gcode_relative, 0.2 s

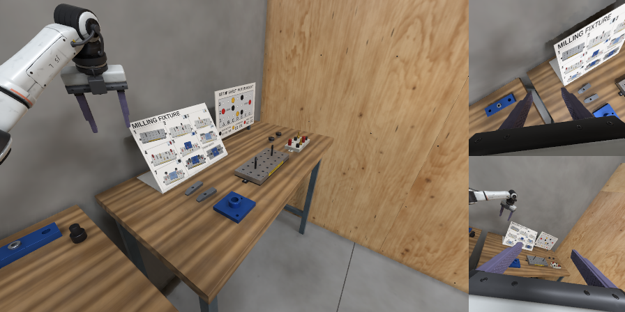R 371 -129 1395, 67 74 -7, 69 -59 42, 128. L 485 633 1197, 17 27 -95, 85 -53 0, 75. Base. Head 28 28. Camera 151 42 1398, 78 41 -47, 47 -88 0

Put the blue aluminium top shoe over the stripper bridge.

T2 G91 G1 X-17.3 Y15.3 Z-17.1 A-1.0 B0.5 C7.3 S83.5
